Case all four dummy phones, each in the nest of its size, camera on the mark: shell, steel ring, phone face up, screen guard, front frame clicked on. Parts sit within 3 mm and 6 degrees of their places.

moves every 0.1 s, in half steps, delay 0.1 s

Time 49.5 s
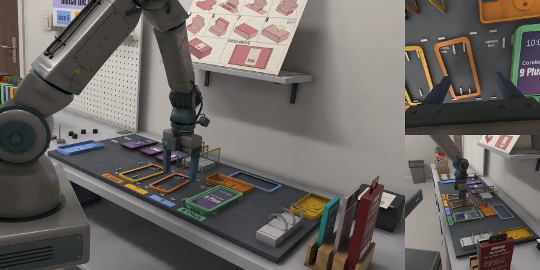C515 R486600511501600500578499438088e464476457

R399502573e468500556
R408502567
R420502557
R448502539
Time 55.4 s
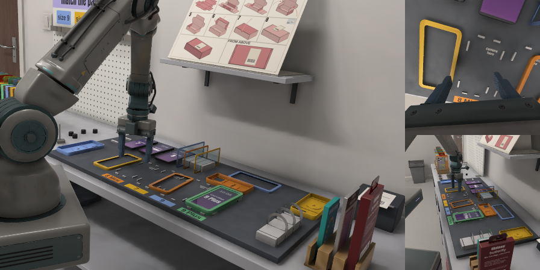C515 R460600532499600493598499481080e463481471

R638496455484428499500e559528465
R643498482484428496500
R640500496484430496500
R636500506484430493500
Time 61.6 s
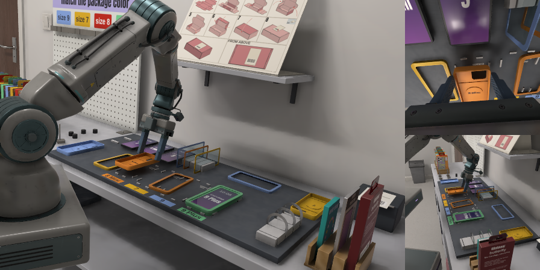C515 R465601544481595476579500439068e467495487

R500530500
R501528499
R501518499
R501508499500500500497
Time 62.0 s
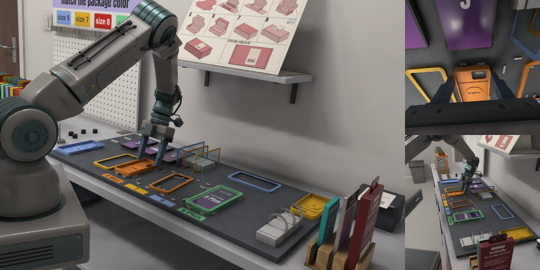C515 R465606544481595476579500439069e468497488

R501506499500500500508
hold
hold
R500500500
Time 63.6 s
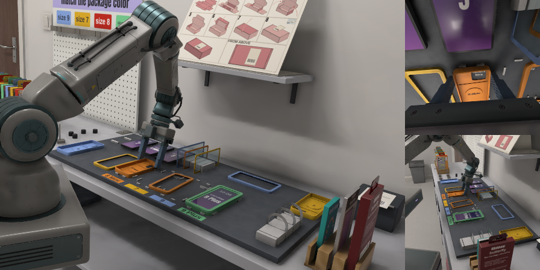C515 R465606544481595476579500439077e468498488

hold
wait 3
R500498500500500500490
hold
hold
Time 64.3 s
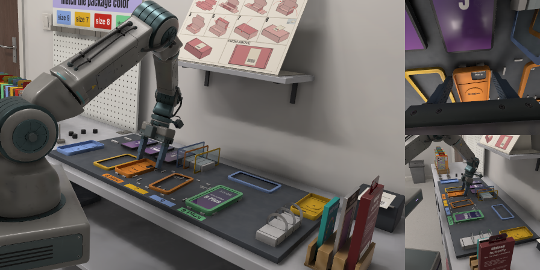C515 R465606544481595476579500439069e468498488

hold
hold
R500500500500500500497
hold
hold
R501500499500500500508
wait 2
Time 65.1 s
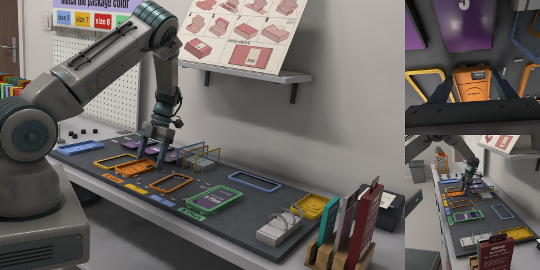C515 R465606544481595476579500439077e468498488

hold
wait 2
R500500500500500500490
hold
hold
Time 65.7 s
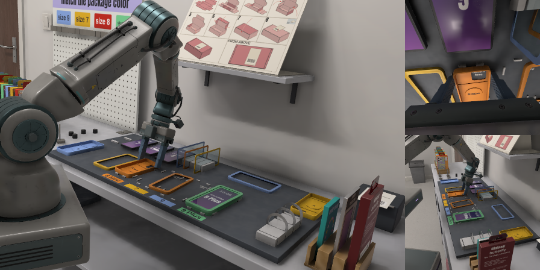C515 R465606544481595476579500439069e468498488

hold
R499500499500500500497
hold
hold
hold
R500500500500500500508
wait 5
R497500494503500497503
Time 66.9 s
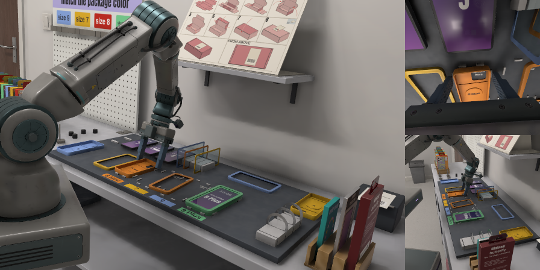C515 R465606544481595476579500439077e468498488

R491500489506500494500
R483500478515500487500
R474502467524500481500
R468502461529500478500
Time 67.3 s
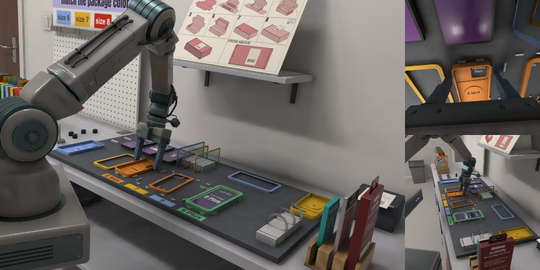C515 R462607540489598485579499439080e464490484

R468500461528502480500
R475500471520502486500
R484500482511500491500
hold
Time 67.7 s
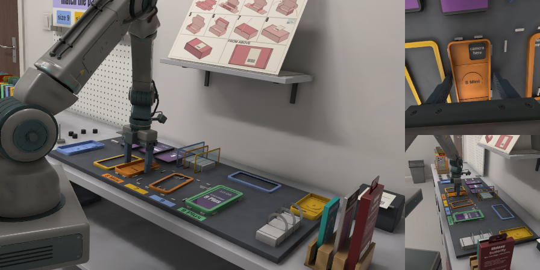C515 R457607534500600500579500438080e455480479

R499500499
R501498499500500500500
hold
R500500500
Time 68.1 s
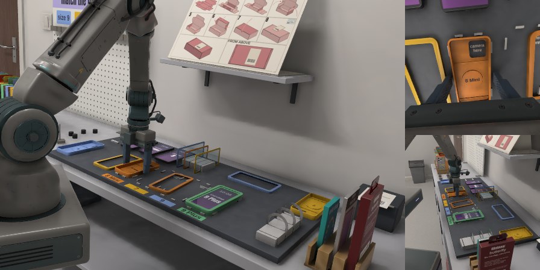C515 R457607534500600500579500439080e455480478

R500502500500500500487
hold
R500500500
hold
R500500500500500500497
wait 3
R501500499500500500511
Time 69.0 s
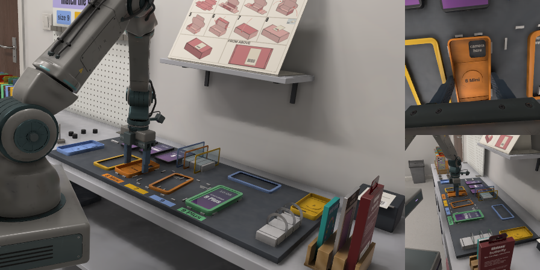C515 R457607534500600500579500439069e455480479

hold
hold
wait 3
R500500500500500500486
hold
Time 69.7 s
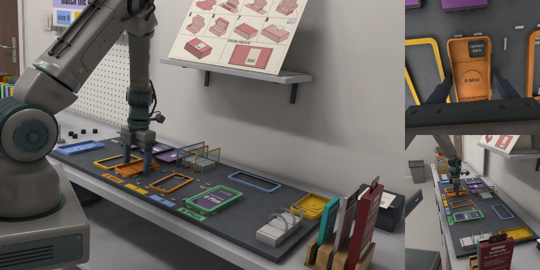C515 R457607534500600500579500439080e455480479

hold
hold
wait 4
R500500500500500500511
hold
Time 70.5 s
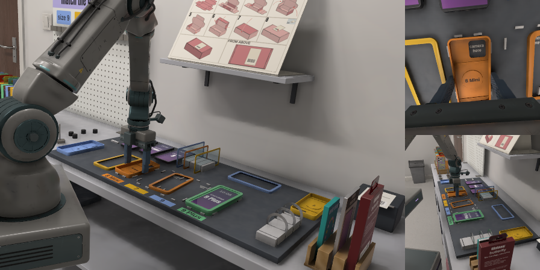C515 R457607534501600500579500439080e455480479

hold
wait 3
R501486499
R504472496e500488477
R518464481503500497500e496478460
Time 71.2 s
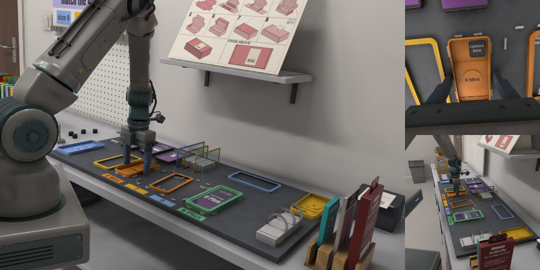C515 R457605534501600500579500439080e455479477

R538466464507500496500
R565472441511500491500
R585482424514500488490
R596488412515500487500
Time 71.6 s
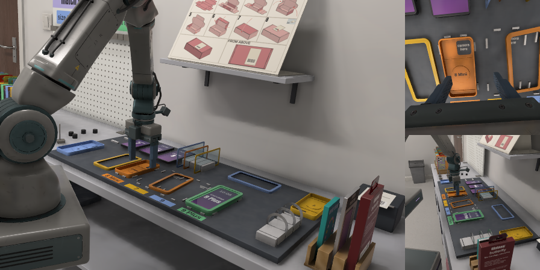C515 R466599525505600506579500439077e454472465

R597488408517500488500
R599486406518500487500
R600488408517500486496
R599488409517500486500
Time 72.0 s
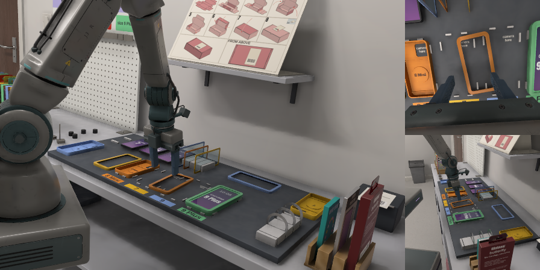C515 R488597504515597519579500439066e454468449

R599488409515500487500
R599488406515502487500
R600488408515502487500
R599488409517500486500
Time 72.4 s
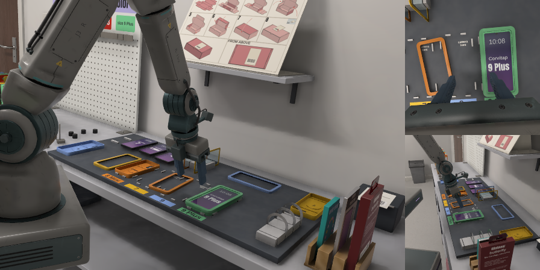C515 R505595488522594528579500438066e459469431

R600488408517500486500
R599488406517500486500
R600490408518500487500
R597494408518500487500
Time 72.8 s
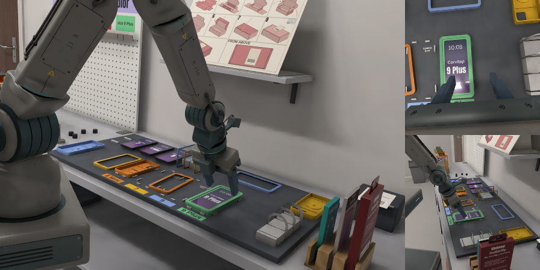C515 R528592468531586540579499439066e464478404

R595502411517502488500e514588361
R588510418515502487500
R578516428514502488500
R554514450508500491500
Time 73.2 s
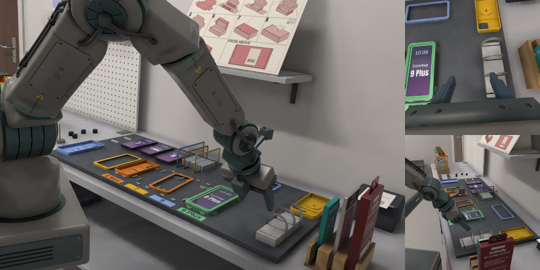C515 R543593452537580548579500439066e467496379

R531508471504500496500
R513502490
hold
hold
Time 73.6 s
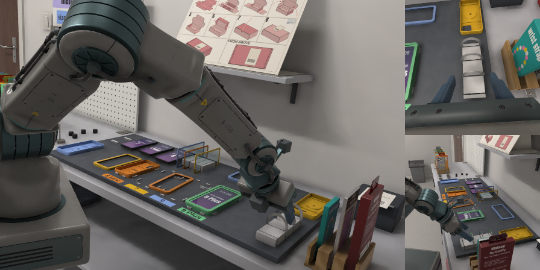C515 R549595447539577550579499439066e467501374

hold
hold
R501504501
R500510503
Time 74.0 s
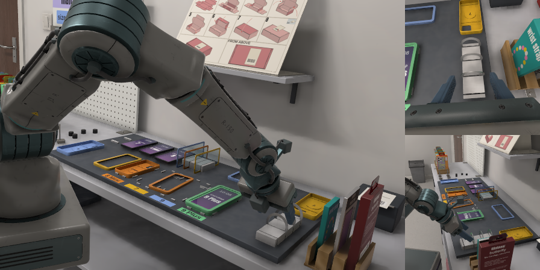C515 R549595447539577550579499439066e467501374

R503520506
R504530507
R506536508
R506534508
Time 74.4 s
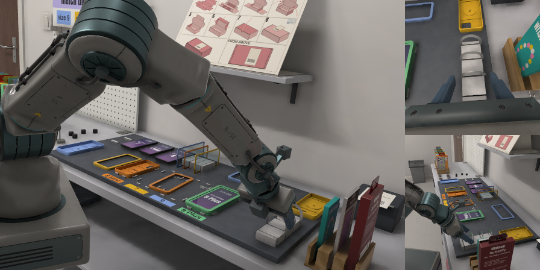C515 R550600448539577550579500439066e471503376

R504524504
R503514503
R500506500
hold
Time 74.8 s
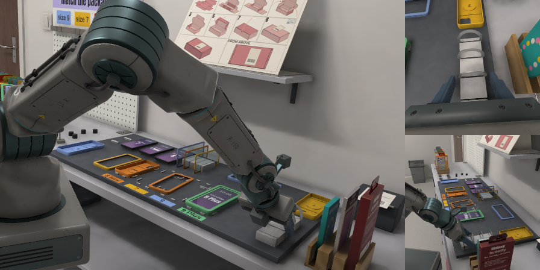C515 R551604449540577550579499439066e473505377

hold
R500500500500500500486
hold
hold
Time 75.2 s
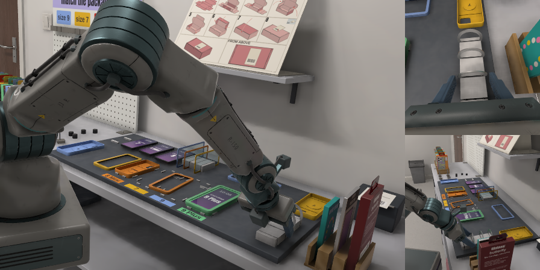C515 R551604449540577550579499439054e473505377

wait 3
R499486501
R496474504499502501500
R479462519494510506500
R461462535486518512500
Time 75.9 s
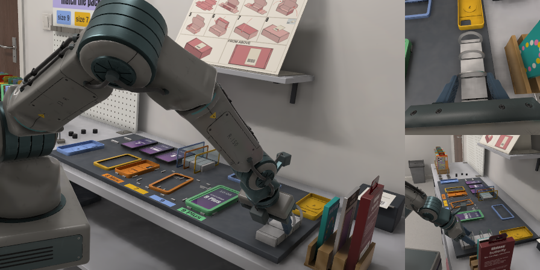C515 R550601449539578549578500438054e472499380

R437474556478528520500e489372661
R422492569475536526500e486386690
R414502575474540530500e479414688
R411502578475542534500e475444665
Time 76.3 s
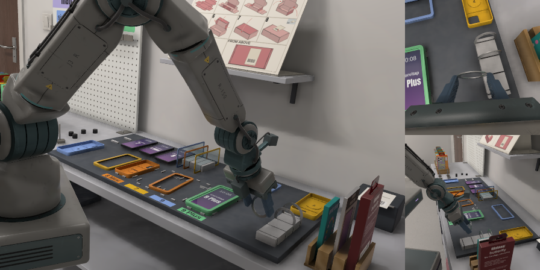C515 R537597461536589530564500423054e468477414

R407502582477546539500e483470630
R403504587478548543500
R398506588481548546500
R397504590485546547500
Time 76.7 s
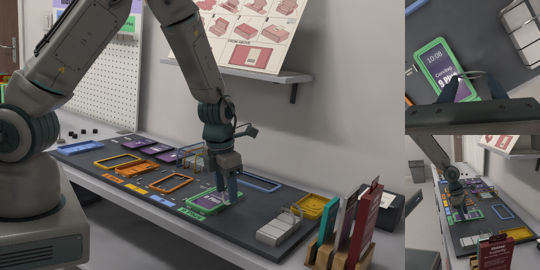C515 R519597478516598506536500407054e466474437

R397504590490546548500
R398506591492546548500e537532539
R398506591498548548500e542536529
R398506588502548549500
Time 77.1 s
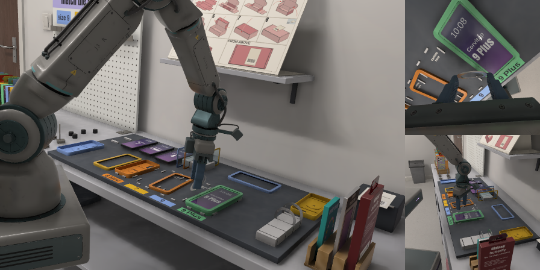C515 R498598496485599499504500400054e473479446

R397504590507548548500
R397506590509548548500
R398506591515548548500
R400506589519548546500e552552484
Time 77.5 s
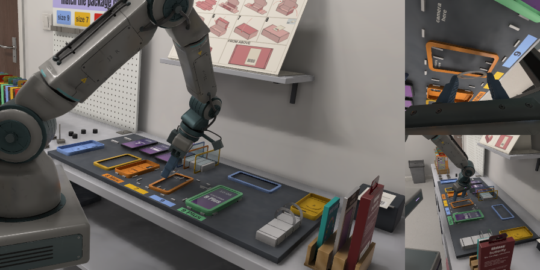C515 R477599514455588513471499404054e480487449

R405504584522546541500
R414502578523544536500
R432502562520534528500
R460502539514522517500
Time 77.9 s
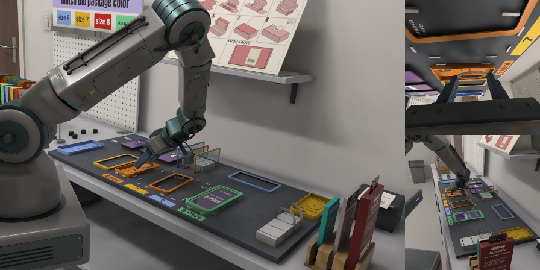C515 R458600530441570540444500417054e490498445

R482500519509512508500
R494500506
hold
hold
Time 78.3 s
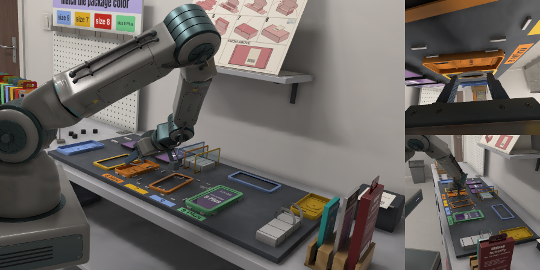C515 R454600534440564548438500422054e492501443

hold
R501504499
R500510500
R500520500
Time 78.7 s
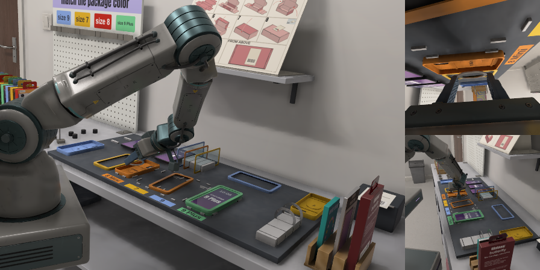C515 R454601534440564548438500422054e493502444

R500528500
R500524500
R500516500
R500506500500500497500
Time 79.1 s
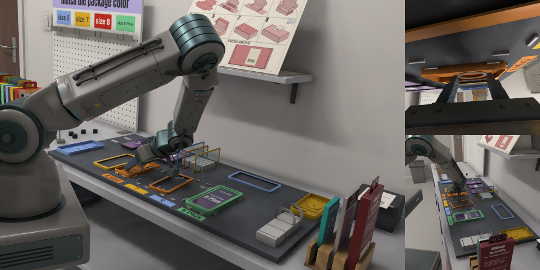C515 R454606534440564548438500422054e495505445

R500502500499500499507
R500500500
R501500499500500500500
hold
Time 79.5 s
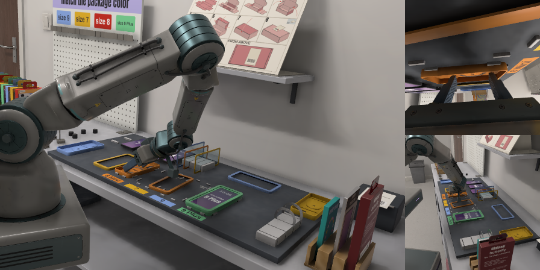C515 R454606534441565547438500422061e495505445

hold
hold
R499488501
R500474503499498499500
R503466514496488493500
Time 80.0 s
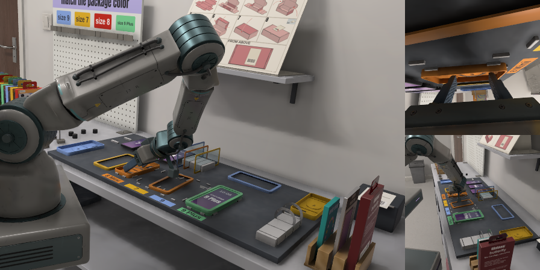C515 R454605534441565547438500422061e493503445

R506466525491476486500
R509474537485462478500e448456586
R511484541484450471509
R512494545485442463500
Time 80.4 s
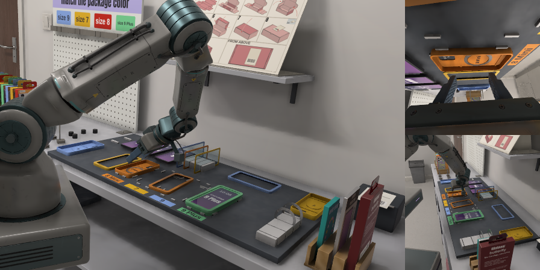C515 R456599539441575531454501411061e484494460

R512500548487438459500
R515500559492438456500
R518500570496440458504
R520500577502440458500
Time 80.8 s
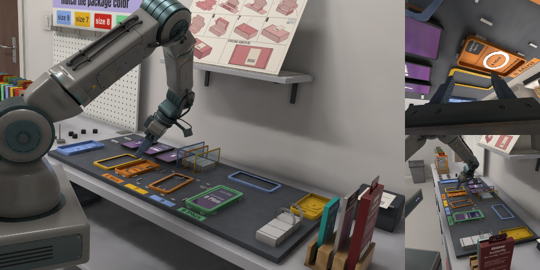C515 R459598550457590503495501400074e472494480

R520502577505440457500
R520500577511438457500
R521500579515438459500
R523502577519440463500e468512536
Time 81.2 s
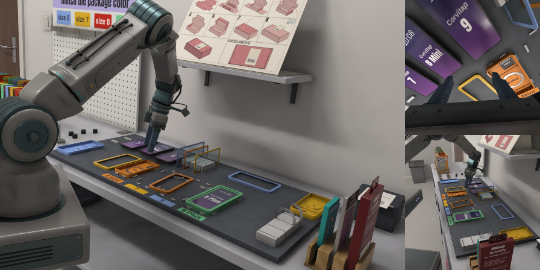C515 R463598566486599494537500407074e461497494

R521502576522440466500e476510527
R520500572525444468500e482504516
R515500562525450474500
R511502541518466484500
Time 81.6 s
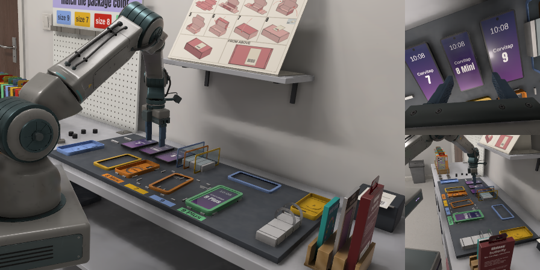C515 R467598581509599508570499429074e458499498

R508500524511482491500
R502500510506492497500
hold
R501500499500500500500
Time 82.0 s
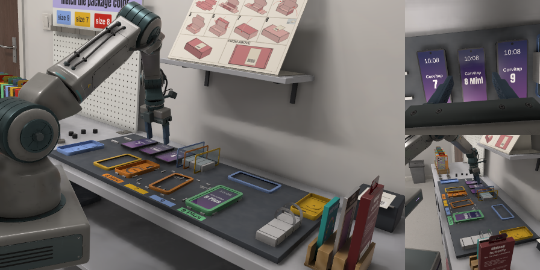C515 R468598585513598517579500439074e457499498

hold
hold
R500506500
R500514500
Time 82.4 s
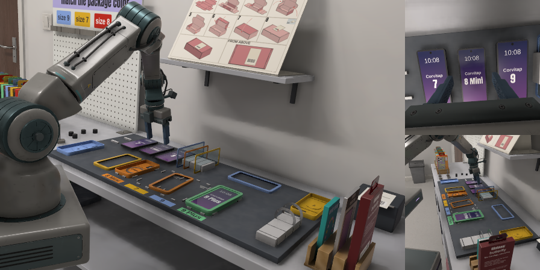C515 R468598585514598516579499439074e457499498

R500528500
R501536499
R501532499
R500520500
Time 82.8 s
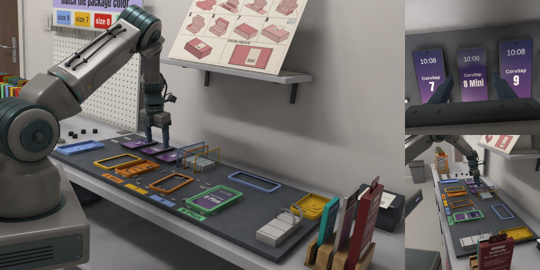C515 R468604585513598516579499438074e458502500

hold
R499504499
hold
R500500500500500500485
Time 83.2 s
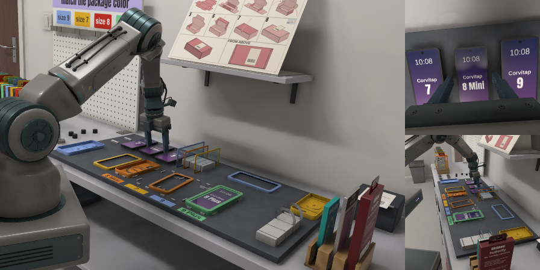C515 R468606585513598516579499439074e458502501

hold
hold
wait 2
R500500500500500500496
hold
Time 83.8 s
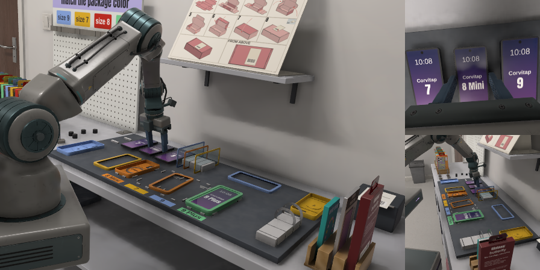C515 R468605585514598516579499438062e458502501

hold
R500486497
R498472493
R494468469
R488474441
R481486404
